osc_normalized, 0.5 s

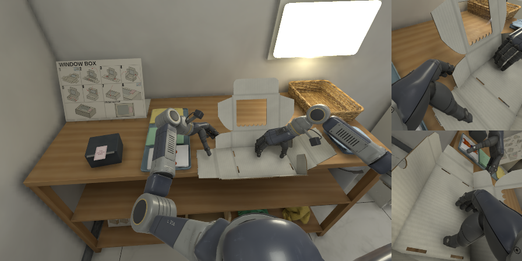R 535 -31 797, 1 1 -100, 19 98 1, 76, tips 15 1 124, 21 92 125, 4 91 125, -12 92 121, -27 94 108. L 580 201 834, -31 -53 -79, -91 42 7, 96, tips 15 12 123, 21 -107 124, 4 -106 125, -13 -107 122, -28 -101 104. Base. Camera 11 299 1400, 76 -3 -65, -6 -100 -2

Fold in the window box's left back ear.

[-0.001, 0.002, 0.001, 0.000, 0.000, 0.000, -0.52, -0.003, 0.009, 0.001, 0.000, 0.000, 0.000, -0.001, 0.007, -0.004, 0.000, 0.000, 0.000, 0.000, 0.000, 0.000, -0.336, -0.319, 0.047, -0.024, -0.094, 0.030, -1.00, 0.000, 0.000, 0.000, 0.007, 0.002, -0.004, 0.000, 0.000, 0.000, 0.000, 0.000, 0.000, 0.000, 0.000, 0.000, 0.000, 0.000, 0.000]
